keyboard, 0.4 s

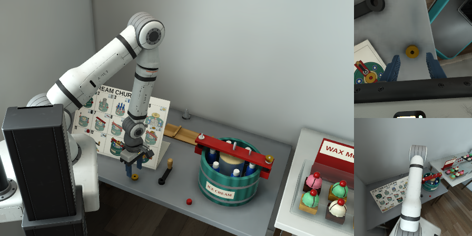R -111 1060 1064, 0 100 0, -60 0 -80, 50. Base. Camera 1852, 4 59 80, 100 -6 0

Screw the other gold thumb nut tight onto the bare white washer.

> d1 f30
